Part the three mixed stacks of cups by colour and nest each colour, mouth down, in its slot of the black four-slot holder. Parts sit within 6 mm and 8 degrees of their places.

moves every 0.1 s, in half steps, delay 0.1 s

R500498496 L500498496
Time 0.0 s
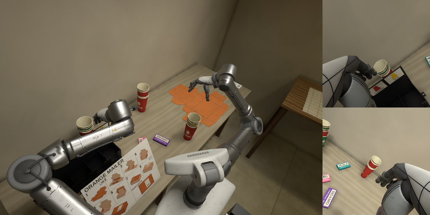C543 R579674473500600500425500567103t509490633i525612635m507613635r489613631e652687429 L459685406500600500575500433104t509510633i525388635m506387635r489387631e421643319

R500494496 L500494496
R500484496e500486500 L501484497e502488504
R501470497e500472500 L501472497e502474504
R501458497e500460500 L500460496e502464504
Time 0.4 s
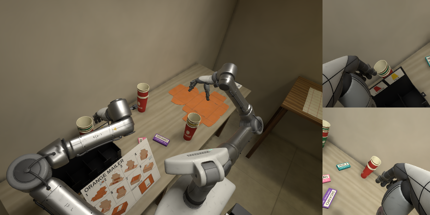C543 R579671473500600500425500566103t509490633i525612635m507613635r489613631e652684430 L459682407500600500575500433104t509510633i525388635m506387635r489387631e421641319

R500448496e499452503 L500450496e501458502
R500448496e499452503 L500448496e502456504
R500450496e498454501 L500450496e502456504
R501454497e500456500 L501454497e502458504
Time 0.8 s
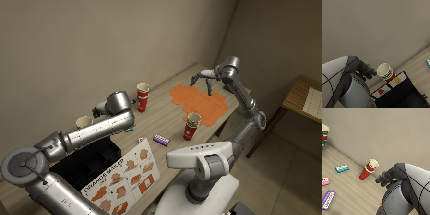C543 R579661473500600500425500566103t509490633i525612635m507613635r489613631e652674430 L459672406500600500575500433104t509510633i525388635m506387635r489387631e421631319

R501454497e500456500 L499456498e502458504
R500456496e500456500 L500456496e501460502
R500458496e500460500 L500458496e501462502
R500462496e500464500 L500462496e500464504
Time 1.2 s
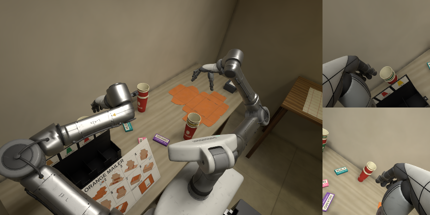C543 R579652473500600500425500566103t509490633i525612635m507613635r489613631e652665430 L459663406500600500575500433104t509510633i525388635m506387635r489387631e421622319

R500458496e500460500 L501460497e500462504
R500456496e500456500 L501456497e502458504
R500456496e500458500 L500456496e501460502
R500458496e500458500 L500458496e501462502
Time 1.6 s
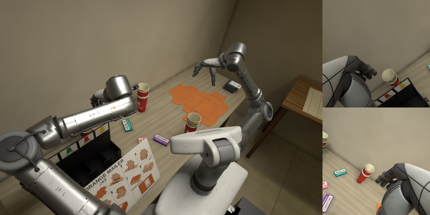C543 R579644473500600500425500566103t509490633i525612635m507613635r489613631e652657430 L459654406500600500575500433104t509510633i525388635m506387635r489387631e421614319

R500460496e500460500 L500462496e500464504
R501464497e502464499 L500466496e500466504
R501476497e501474497 L500476496e498474505
R500490496 Le500488504
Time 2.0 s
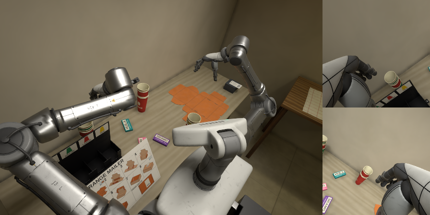C543 R579638473500600500425500566103t509490633i525612635m507613635r489613631e652651430 L459648406500600500575500434104t509510633i525388635m506387635r489387631e421608319

R500496496
hold
hold
hold
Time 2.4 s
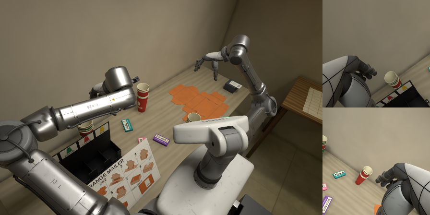C543 R579637473500600500425500566103t509490633i525612635m507613635r489613631e652650429 L459648406500600500575500433104t509510633i525388635m506387635r489387631e421606319

hold
Lr500503500
Lr499526500
Li501500500r499558481
Lr500561454
Lr501535447
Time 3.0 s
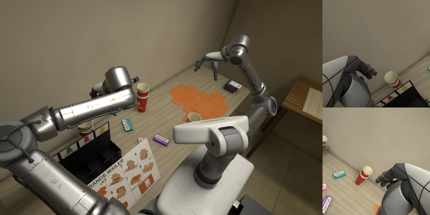C543 R579637473500600500425500566103t509490633i525612635m507613635r489613631e652650429 L459648406500600500575500433104t509510633i525388635m506387635r487436620e421606319

Lr502510467
hold
Lr500500494
R499496498502500499500 L498496496502502499500
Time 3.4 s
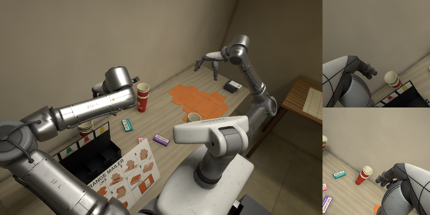C543 R579637473500600500425500566103t509490633i525612635m507613635r489613631e652650429 L459648406500600500575500433104t509510633i526388635m506387635r489457576e421606319

R494486507506500499500 L492490493503508497500r500500497
R486474517515498500500 L482480489505516491500
R471456537529496500500 L463464482505530482500
R460440556543496498500 L448448478507544473500
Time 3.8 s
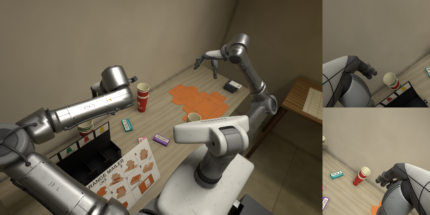C543 R577634477500600507425496566103t509490633i525612635m507613635r489613631e651646431 L457645406504600501569498427104t509510633i526388635m507387635r489457572e417608312

R448424570557492494500 L437440472517552466500
R443414577568488491500 L430442468528552465500
R441410573576484487500 L429454464548542476500
R441410564578482484500 L433470465564532486500
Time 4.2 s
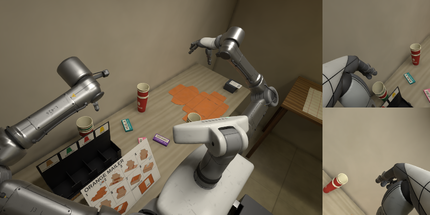C543 R566618494504589546420475554103t509490633i525612635m507613635r489613631e647634434 L444633401528596510538498408104t509510633i526388635m507387635r489457572e408619290

R444410550579480480500 L444484464569524497500
R443410535580478477500 L456492467563518502500
R441416520578476473500e493466499 L470496478546512503500
R438422509577474471500e492466497 L482498489529508502500
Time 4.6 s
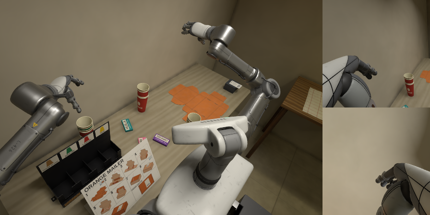C543 R554598506506551586409468525103t509490633i525612635m506613635r489613631e644626434 L433630396534583545523539411104t509510633i526388635m506387635r489457572e405637270

R437430498575474468500 L491498495
R438438484573474467500
R436446470572474465500
R433454460571472463500
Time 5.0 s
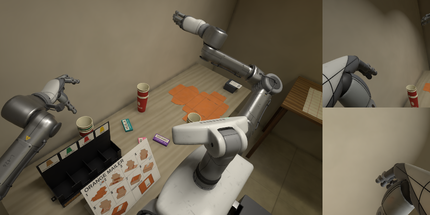C543 R542583507497507600402482499103t509490633i525612635m506613635r489613631e643621434 L431630396535579551521547414104t509510633i526388635m506387635r489457572e405639268

R431466450570472461500 L502498495
R430478444568472462500
R430492438569472460500
R433502436565474459500
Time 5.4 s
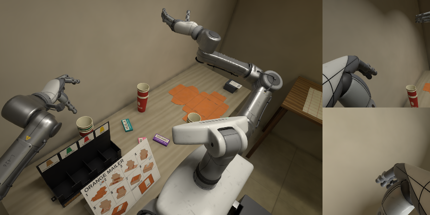C543 R526574498475463589403516479103t509490633i525612635m506613635r489613631e641618434 L432630396535579551521547414104t509510633i526388635m506387635r489457572e405639268

R447512443552478465500
R462516451542482472500
R472518458535484475500
R469524452539484474500
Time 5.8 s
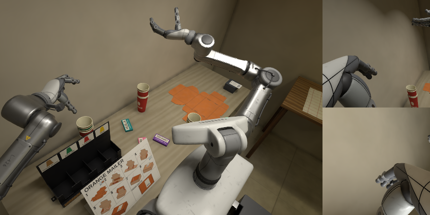C543 R513576486451442565415548478103t509490633i525612635m507613635r489613631e639615435 L432630396535579551521547414104t509510633i526388635m506387635r489457572e405639268

R463540442548480465500
R457558434556476459500
R461576434559476456500e484516518
R469588437558476454500e489512514
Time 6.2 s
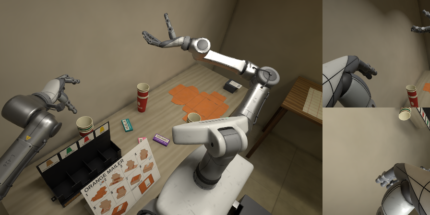C543 R503584475429440537432572488103t509490633i525612635m507613635r489613631e637615437 L432630396535579551521547414104t509510633i526388635m506387635r489457572e405639268

R480600446555478453500
R490608450555478453500
R500618456553478452500
R510624465552478450500
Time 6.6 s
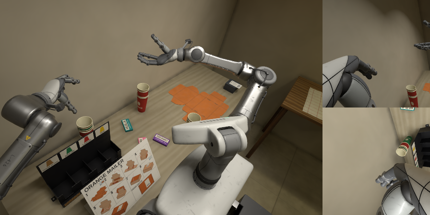C543 R496605462409459502460591513103t509490633i525612635m506613635r489613631e635617439 L432630396535579551521547414104t509510633i526388635m506387635r489457572e405639268

R522628472550480451500
R533628481548480452500
R545628488544482451500
R556624498541484450500
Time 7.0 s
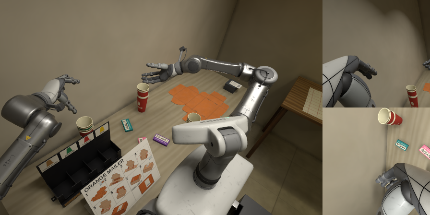C543 R500638456403502478491588546103t509490633i525612635m507613635r489613631e637614437 L432630396535579551521547414104t509510633i526388635m506387635r489457572e405639268

R565620503539484451500
R573614511538484452500
R582608515536486453500
R590602523534488454500
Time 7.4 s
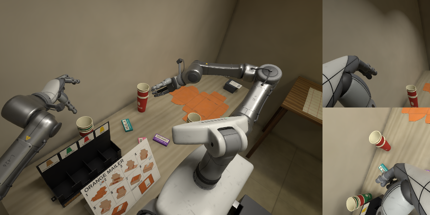C543 R512662457411536473510574567103t509490633i525612635m507613635r489613631e638610434 L432630396535579551521547414104t509510633i526388635m506387635r489457572e405639268

R598594526531490453500
R603586528529490454500
R606578531529492454500
R611572535527492453500
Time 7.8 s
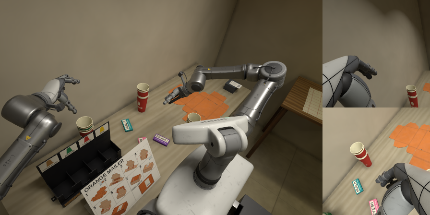C543 R533684462430569478524551583103t509490633i525612635m507613635r489613631e639603429 L432630396535579551521547414104t509510633i526388635m506387635r489457572e405639268

R614564538525494453500e502494495
R619558538523494454500
R621550539523494454500
R618546536521496455500
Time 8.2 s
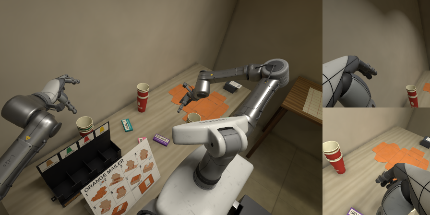C543 R561701472462592491532523592103t509490633i525612635m506613635r489613631e638598426 L432630396535579551521547414104t509510633i526388635m506387635r489457572e405639268

R605538533518498459500
R584530525516498467500
R557520518512498477500
R533510509507500486500
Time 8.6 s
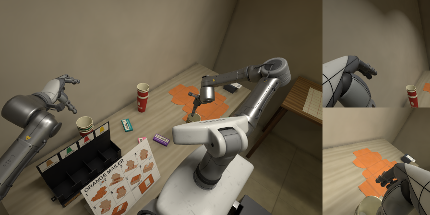C543 R583709479487599501533503594103t509490633i525612635m506613635r489613631e638598427 L432630396535579551521547414104t509510633i526388635m506387635r489457572e405639268

R513502500
hold
R498498496
hold
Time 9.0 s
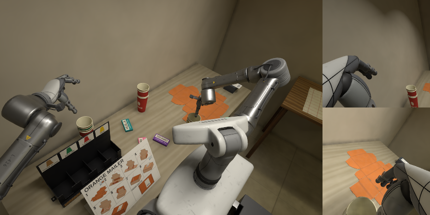C543 R586710480492600503533500594103t509490633i525612635m507613635r489613631e638599427 L432630396535579551521547414104t509510633i526388635m506387635r489457572e405639268

hold
hold
R499496494 L502498495
hold
L501498493
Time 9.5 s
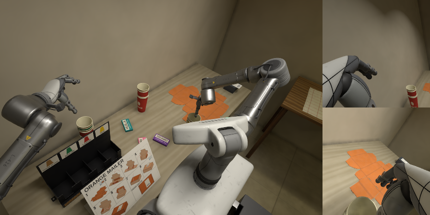C543 R586710480492600503533500594103t509490633i525612635m507613635r489613631e638599427 L432629396535579551521547414104t509510633i526388635m506387635r489457572e405639268

hold
hold
R501508497
R501522497
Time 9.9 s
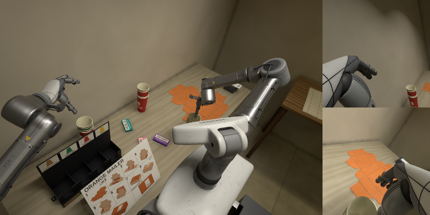C543 R586711480492600503533500594103t509490633i525612635m507613635r489613631e638599428 L432629396535579551521547414104t509510633i526388635m506387635r489457572e405639268

R499538498
R497548499
R497550499
R499544498
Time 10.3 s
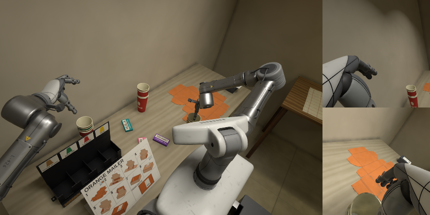C543 R585719480491600503533500594103t509490633i525612635m507613635r489613631e639606431 L432629396535579551521547414104t509510633i526388635m506387635r489457572e405639268

R500538496
R500532496
R501524497
R501516497
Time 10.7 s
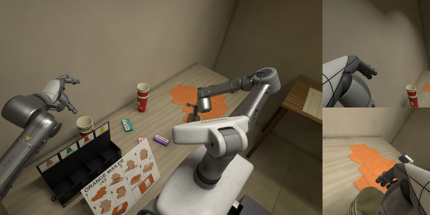C543 R585728480491600503533500594103t509490633i525612635m507613635r489613631e640616435 L432629396535579551521547414104t509510633i526388635m506387635r489457572e405639268

R500508496
hold
hold
R501496497
hold
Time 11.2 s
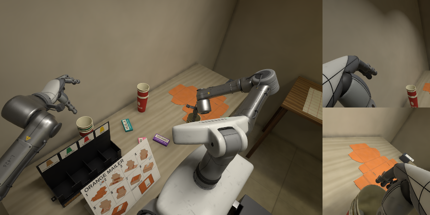C543 R585729480491600503533500594103t509490633i525612635m507613635r489613631e640617435 L432629396535579551521547414104t509510633i526388635m506387635r489457572e405639268

hold
R499502498t500503501i500497501m500496500r500497500
R499504498499500498500t501507501i500493501m500493500r500493500
R499504498t501509500i500490500m500491500r500490500
Rt502510500i500490499m500490500r500490500
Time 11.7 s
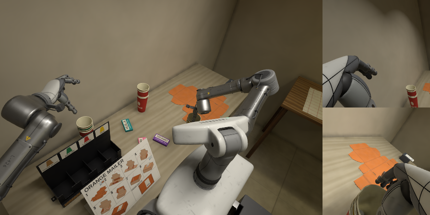C543 R585730480492600503533500594095t510496634i525606636m506607635r489608631e640618436 L432629396535579551521547414104t509510633i526388635m506387635r489457572e405639268

R500500496t500501500i500502500m500499500r500495500
R500498496t500505501i500499501m500498500r500496500
Rt500506501
Rt500507500i500496500m500496500r500497500
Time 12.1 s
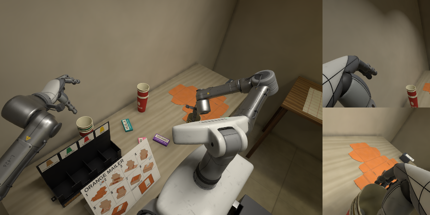C543 R585730480492600503533500594085t510501634i525602636m506602635r489600631e640619436 L432629396535579551521547414104t509510633i526388635m506387635r489457572e405639268

Rt500506500
Rt500505500
Rt500506500i500497500m500497500
Rt500506500
Rt500506500i500497500m500496500
R501494497t500507500i500496500
R500484496t500507500m500496500
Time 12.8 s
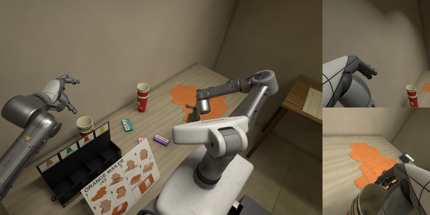C543 R585730480492600503533500594081t511503634i525600636m506600635r489598631e640619436 L432629396535579551521547414104t509510633i526388635m506387635r489457572e405639268

R500472496t499507501m500496500r500498500
R501454497t499506501
R501442497t499507501r500499500
R501444497t499507500i499497500
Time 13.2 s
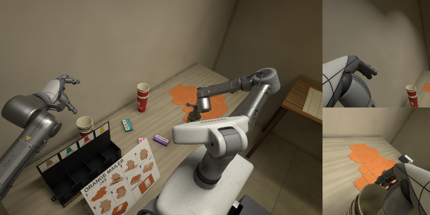C543 R585723480492600503533500594079t511504634i525599635m506599635r489597631e639611433 L432629396535579551521547414104t509510633i526388635m506387635r489457572e405639268

R498458496t499506500r500499500
R499476498t499506500
Rt499506500
Rt499507500i500497501m500496500
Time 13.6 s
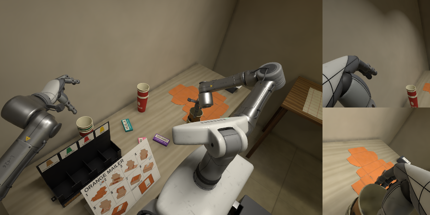C543 R585716480492600503533500594078t511504634i524598635m506599635r489597631e639606431 L432629396535578551521547414104t509510633i526388635m506387635r489457572e405639268

Rt499506500i500496501r500499500
R502496495t498506500
R502484495t498506500i500496500r500499500 L504502498
R500468496t498507500i500497500r500499500 L508508503
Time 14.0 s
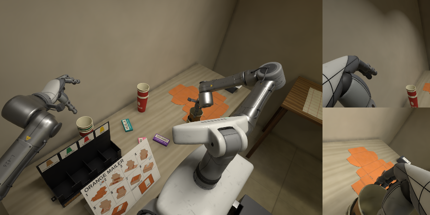C543 R585716480492600503533500594076t511505634i525598636m506598635r489596631e638604430 L432630396535579551521547414104t509510633i526388635m506387635r489457572e405639268

R499440498t498507500 L511514506
R499416498t498506500r500499500 L512516508502502499500e499510512
R493398494496500502500t498506500 L511514506
R483394488491502504500t498506500i500497500m500497500r500499500 L509512505
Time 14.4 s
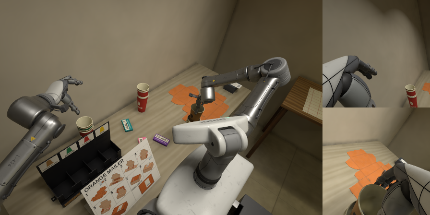C543 R585705480492600503533500594075t511505634i525597636m507597635r489596631e637595426 L434632398535578551520547414104t509510633i526388635m506387635r489457572e405641270

R462410480479504507500t498506500e496464462
R439432473466508513500t497507500m500497500r500499500 L502500499
R416458466456510518500t497507500 L502498499
R400476460447512520500t497507500r500499500
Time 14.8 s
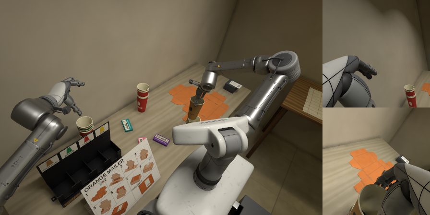C543 R575686475486598486537518591074t511506634i525596636m507597635r489595631e636588420 L435634399536578551520547414104t509510633i526388635m506387635r489457572e405642271

R394486456443512524500t497507500i500497500m500497500
R393488452442514527500t497506500
R393490450443514528500t497506499r500499500
R394490447443514528500t497507499m500497499e472674583
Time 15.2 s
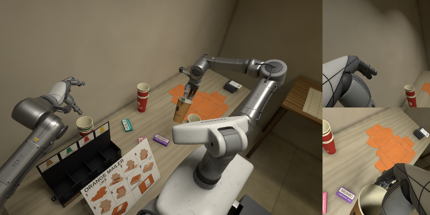C543 R555682467470585457539553576074t511506634i525596636m507597636r489595631e638606432 L435634399536578551520547414104t509510633i526388635m506387635r489457572e405642271

R394490445445512529500t497507499i500497500m500496499e457646566
R391490444446512531500t497505500i500498500m500497500e449626552
R391492444447514533500t497503500e446612540
R391492444447514533500t498502500i500499500m500498500
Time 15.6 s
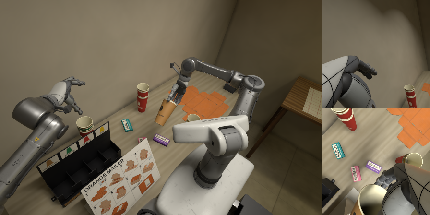C543 R529678455447549431528587541073t511507634i525596635m507596635r489594631e628641447 L435634399536578551520547414104t509510633i526388635m506387635r489457572e405642271

R393494443450514534500t498502500
R394492445451514538500t499501500i501500500
R393494443452514539500t499501500
R392492442452516539500t499501500
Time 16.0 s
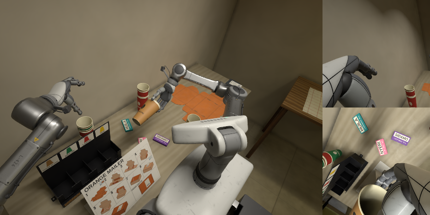C543 R508676445434514426509599510074t511506634i525596635m507596635r489594631e620658450 L435634399536578551520547414104t509510633i526388635m506387635r489457572e405642271

R389492441452516539500t499501500i499500500m500499500
R389492439453516541500
R389494439456516542500
R389494439456516544500
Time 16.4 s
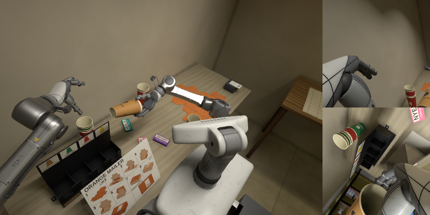C543 R485672434430470436480595477074t511505634i525596635m507596635r489594631e606683447 L435634399536578551520547414104t509510633i526388635m506387635r489457572e405642271

R399494443461514540500
R414494451467512533500
R440494464478510523500
R463498477485508516500
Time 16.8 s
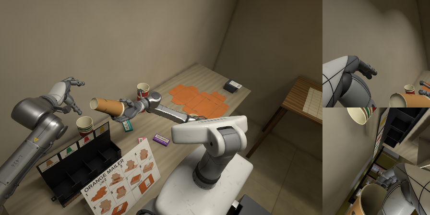C543 R462669423440433456451574454074t511505634i525596635m507596635r489594631e584711432 L435634399536578551520547414104t509510633i526388635m506387635r489457572e405642271

R484500490
hold
hold
hold
